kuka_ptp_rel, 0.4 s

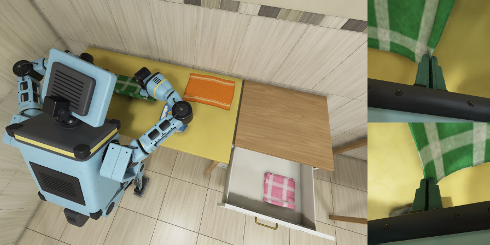R joints 139 40 -96 107 -79 90 -24, 502 -177 897, 1 -1 -100, 100 0 1, 2. L joints 139 39 -97 106 102 -90 -24, 503 172 897, 0 1 -100, -100 0 0, 3. Torso joints 297. Base. Camera -12 -561 1787, 41 13 -90, 29 -96 -1

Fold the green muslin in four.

R: PTP_REL {A1 -3.33, A2 1.79, A3 -1.19, A4 5.26, A5 -0.34, A6 -1.57, A7 3.27}
R: GRIP(0.0)
L: PTP_REL {A1 -3.52, A2 1.78, A3 -0.88, A4 5.14, A5 0.01, A6 1.45, A7 3.17}
L: GRIP(0.0)
